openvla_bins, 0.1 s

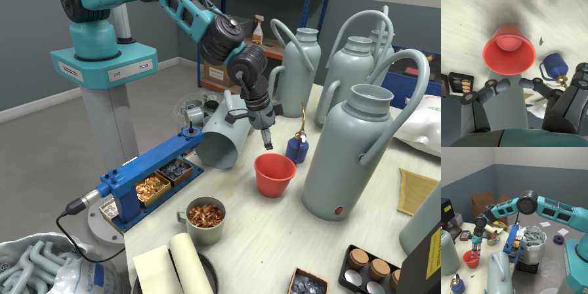R 134 -9 693, 33 75 57, 7 -62 78, 11, tips 0 -14 107, 19 86 109, 0 13 109, -19 86 109. Camera 565, 4 -80 -60

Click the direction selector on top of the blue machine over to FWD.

114 125 119 126 127 131 40 128 125 128 128 128 128 128 130 128 128 128 128
